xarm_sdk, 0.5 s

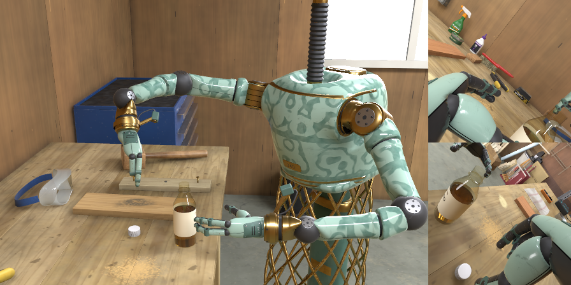R 498 -187 143, 0 0 -100, 45 89 0, 31, tips 13 9 105, 13 69 105, 5 36 62. L 442 43 114, 7 -100 -5, -100 -7 0, 79, tips 12 7 104, 17 -85 105, 3 -86 105. Camera 1002 691 581, -62 -71 -33, -76 65 0
right.set_servo_cartesian([497.7, -186.8, 143.4, -179.8, 0.2, 153.1])
right.set_gripper_position(328)
right.move_thumb(12.6, 9.2, 104.7)
right.move_index(12.5, 69.4, 105.3)
right.move_middle(5.2, 36.4, 62.3)
left.set_servo_cartesian([442.2, 42.6, 113.8, -178.0, -87.0, -88.0])
left.set_gripper_position(838)
left.move_thumb(12.3, 6.6, 104.2)
left.move_index(17.3, -85.2, 105.2)
left.move_middle(3.3, -85.8, 105.4)

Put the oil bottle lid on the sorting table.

finish()
